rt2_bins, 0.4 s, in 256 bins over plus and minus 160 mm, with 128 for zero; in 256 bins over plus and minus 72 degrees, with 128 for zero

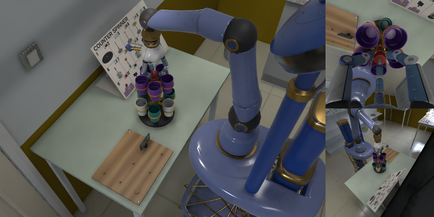R 452 -28 270, 0 0 -100, -19 -98 0, 32, tips 0 -23 146, 21 13 147, -22 13 146. Base. Camera -34 688 1156, 32 -52 -79, -86 -50 -2

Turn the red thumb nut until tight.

0 128 128 128 128 128 219 192 128 125 129 128 128 128 128 129 129 128 128 128
